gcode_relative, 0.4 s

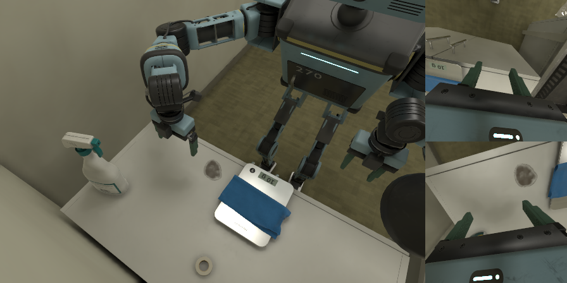R 585 -269 925, 0 1 -100, -1 100 1, 110. L 396 200 930, 1 0 -100, 1 100 0, 60. Camera 879 51 1528, -48 -32 -82, -55 84 -1

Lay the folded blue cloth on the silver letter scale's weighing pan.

M2
